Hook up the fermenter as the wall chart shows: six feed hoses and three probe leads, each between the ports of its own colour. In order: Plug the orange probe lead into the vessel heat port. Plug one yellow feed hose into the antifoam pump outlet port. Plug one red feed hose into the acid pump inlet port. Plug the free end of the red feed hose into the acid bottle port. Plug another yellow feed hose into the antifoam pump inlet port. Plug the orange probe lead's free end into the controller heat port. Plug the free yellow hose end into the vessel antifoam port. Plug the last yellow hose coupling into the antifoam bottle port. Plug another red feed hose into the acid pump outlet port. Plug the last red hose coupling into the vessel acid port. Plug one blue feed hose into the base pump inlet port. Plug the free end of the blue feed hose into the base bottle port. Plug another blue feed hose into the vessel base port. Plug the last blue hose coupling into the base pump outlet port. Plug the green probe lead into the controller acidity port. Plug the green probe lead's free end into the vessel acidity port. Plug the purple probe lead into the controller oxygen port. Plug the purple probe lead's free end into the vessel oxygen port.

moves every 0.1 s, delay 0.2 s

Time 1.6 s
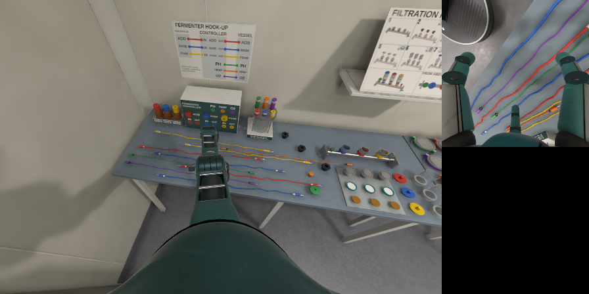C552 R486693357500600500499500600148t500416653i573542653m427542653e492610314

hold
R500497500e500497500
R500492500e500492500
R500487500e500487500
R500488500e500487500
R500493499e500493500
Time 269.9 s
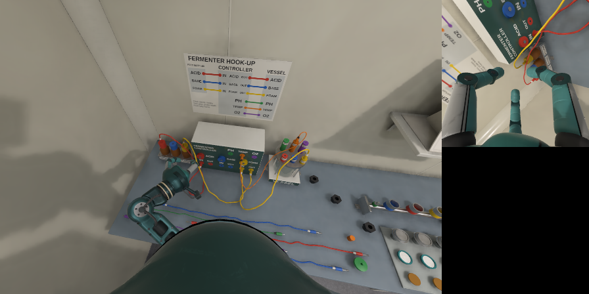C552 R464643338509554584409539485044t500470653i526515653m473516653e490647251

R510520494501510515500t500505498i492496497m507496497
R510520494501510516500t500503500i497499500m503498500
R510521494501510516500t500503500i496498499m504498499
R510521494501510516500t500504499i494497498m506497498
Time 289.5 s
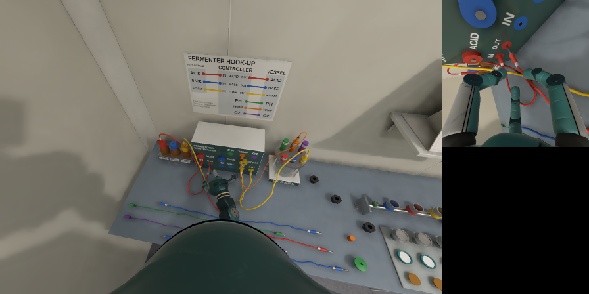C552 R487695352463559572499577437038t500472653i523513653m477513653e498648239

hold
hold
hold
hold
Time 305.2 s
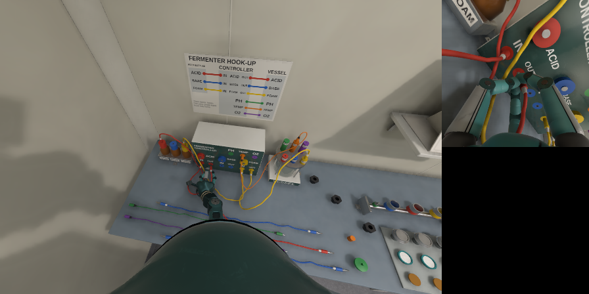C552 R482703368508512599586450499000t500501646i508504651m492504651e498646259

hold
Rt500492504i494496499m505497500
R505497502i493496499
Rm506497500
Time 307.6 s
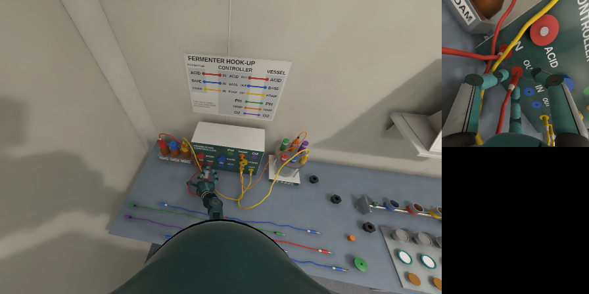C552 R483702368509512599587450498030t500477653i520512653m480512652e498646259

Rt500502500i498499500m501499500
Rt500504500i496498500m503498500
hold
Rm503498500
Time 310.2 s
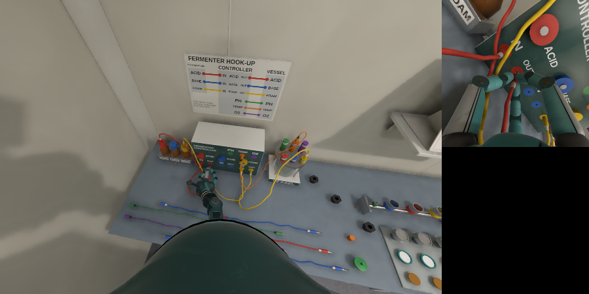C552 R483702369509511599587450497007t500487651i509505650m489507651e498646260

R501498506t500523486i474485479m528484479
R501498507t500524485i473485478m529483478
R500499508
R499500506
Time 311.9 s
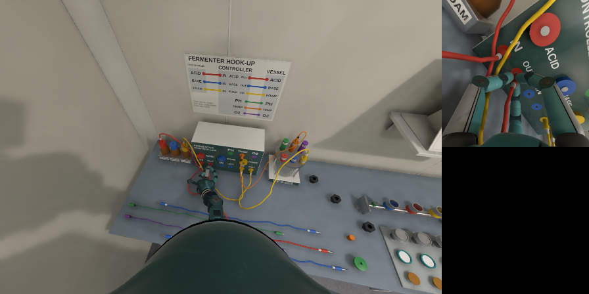C552 R483702371509511599587450497007t500487651i508505650m489507651e498646263

R503500514
R504499515
R504499517
R503498517
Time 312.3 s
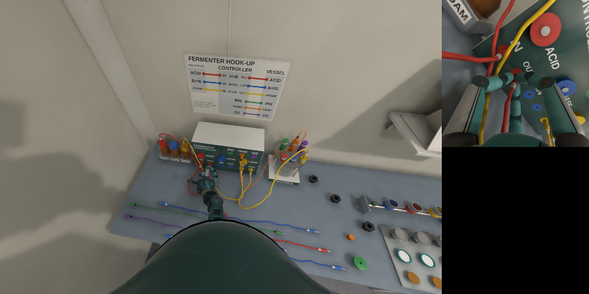C552 R483703373509511599587450498007t500488651i508505650m489507650e497645266

R503497518
R503498519
R503499519
hold
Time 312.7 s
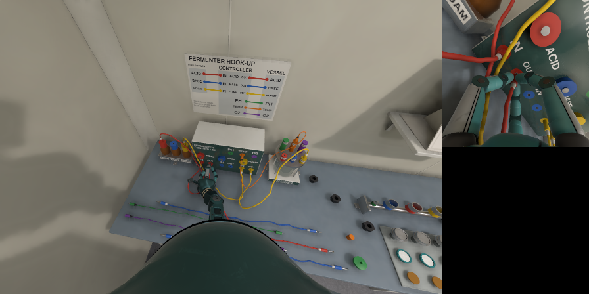C552 R483702373509511599587450498007t500488651i508505650m489507650e498645266

hold
hold
R502500512
R502500513
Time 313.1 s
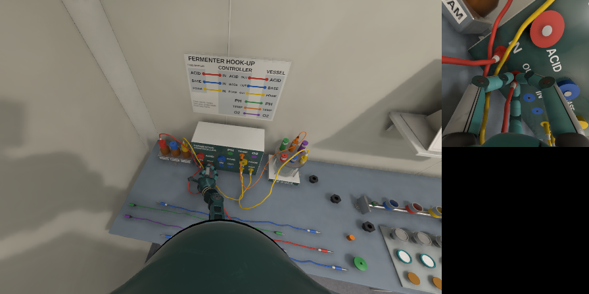C552 R484702375509511599587450498007t500488651i508505650m489507650e497645268

R502499514
R502499515
hold
hold
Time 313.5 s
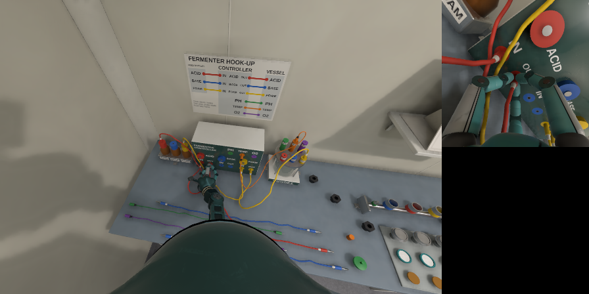C552 R484702375509511599587450498007t500488651i508505650m489507650e497645269

R501499510
R500500504
R500500500
R499500497
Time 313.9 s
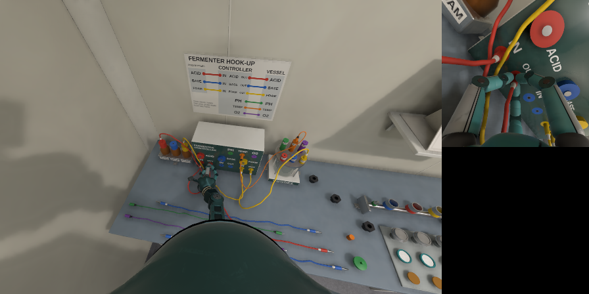C552 R484702375509511599587450497007t500488651i508505650m489507650e497645268

R499500497
hold
hold
R500500499t500521487i476486481m526485480
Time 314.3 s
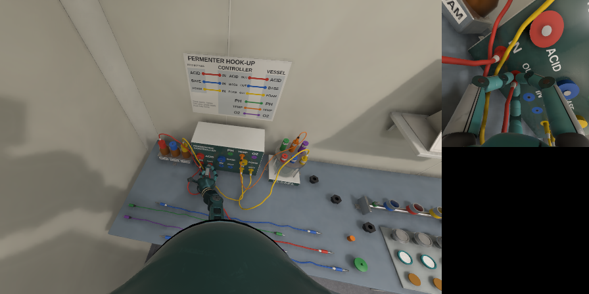C552 R483702372510511599587450497007t500487651i508505650m489507651e497645263

Rt500511494i487493492m515491491
R499500495t500495500i506503501m497502500
R498499488t500489501i512507502m491505501
R496497479t500489501i513508502m490506501
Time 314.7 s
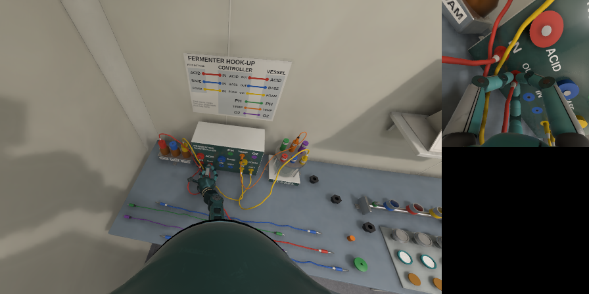C552 R483702372510511599587450497008t500487651i509505650m488507651e497645264

R496492473t500491502i509505502
R498484469t500495501i503502501m497501501
R500479469t500499500
R501485481t500502500m501499500
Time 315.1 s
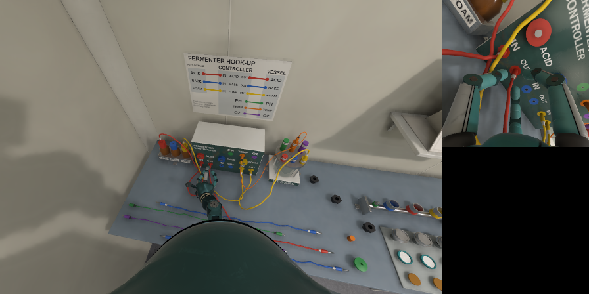C552 R482700363509511599587450497033t500475653i521512653m479512652e498647254

hold
hold
hold
hold
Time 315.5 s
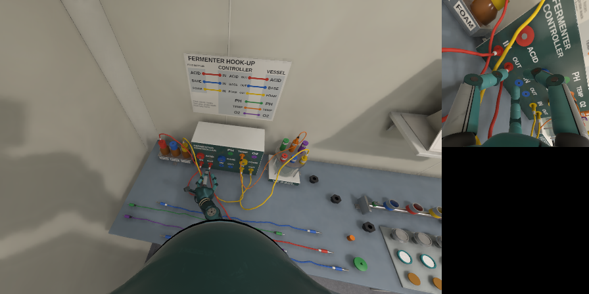C552 R482695357509511599587450497032t500476653i521512653m479512652e499648242

hold
R500499499
hold
R499500499
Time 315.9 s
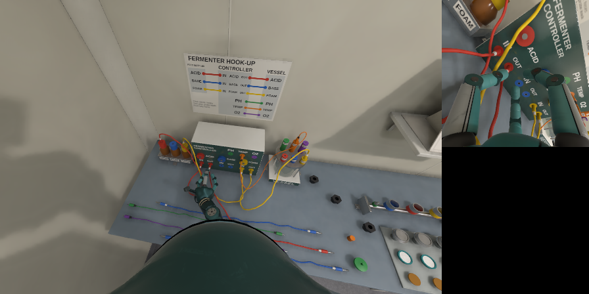C552 R482695357509511599587450497031t500476653i521512653m479512652e499648242

hold
R500500500
hold
R504496498499500503500
R510490495497501507500
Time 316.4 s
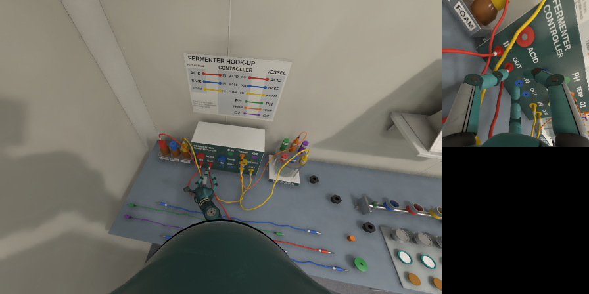C552 R482695356509511599587450497031t500476653i521512653m479512652e499648241

R517486491494502511500
R523483487492503514500
R527482484491503515500
R529484483490504514500
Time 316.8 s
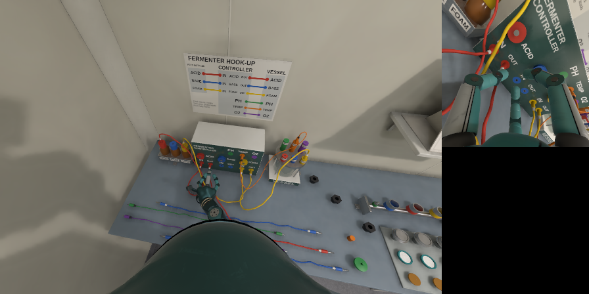C552 R485692355509515598590456498031t500476653i521512653m479512652e499647237

R530486481489506513500
R530488480489507513500
R531490479489507513500
R532492479489508512500
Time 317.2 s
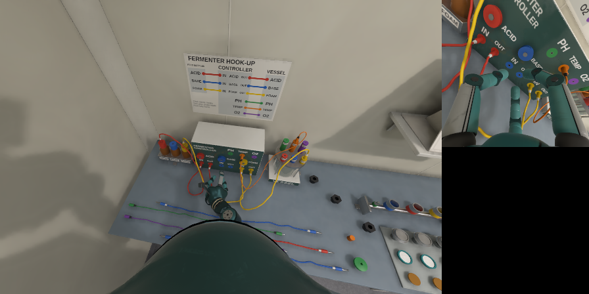C552 R499685346510534594598479497031t500476653i521512653m479512652e496646229

R533493479489510512500
R534495479489511512500
R535498479490512511500
R536499480491513510500
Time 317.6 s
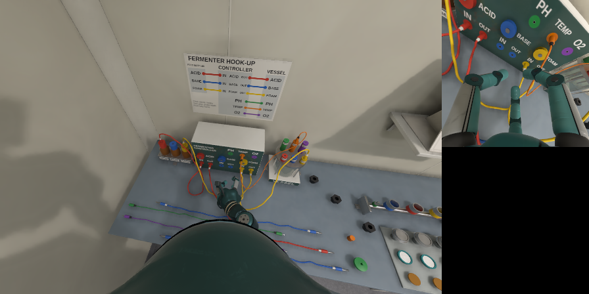C552 R513681336512552585599497487031t500476653i521512653m479512652e490646228

R536500481491513510500
R537501481491514509500
R538502481492515509500
R539504481493515509500
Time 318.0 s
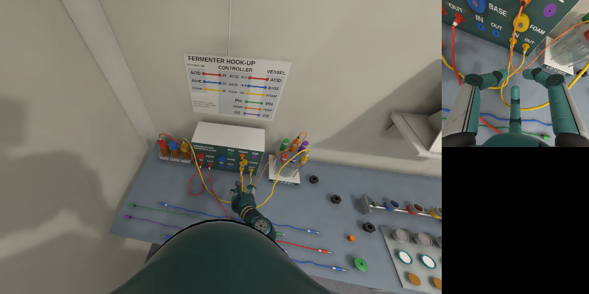C552 R528681326517566573595510469031t500476653i521512653m479512652e488646233

R539504481493515508500
R539504481492515508500
R539505480492516508500
R539504479492516508500
